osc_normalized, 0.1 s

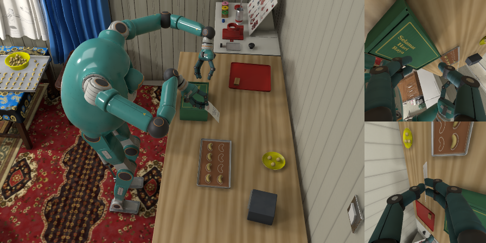R 517 -99 208, 71 -4 -70, -70 2 -71, 0, tips 0 -7 145, 12 5 146, -12 5 146. L 505 158 175, -6 -60 -79, 79 -52 34, 53, tips 0 36 146, 12 -34 147, -12 -34 147. Base. Camera 506 -1560 1573, -5 70 -71, 100 7 0

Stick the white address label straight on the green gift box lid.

[-0.074, 0.164, -0.002, -0.002, 0.022, 0.019, 1.00, 0.000, 0.000, 0.000, 0.000, 0.000, 0.000, 0.000, 0.000, 0.000, 0.034, -0.032, -0.034, -0.001, 0.000, 0.006, 0.17, 0.000, 0.000, 0.000, 0.000, 0.000, 0.000, 0.000, 0.000, 0.000, 0.000, 0.000, 0.000]
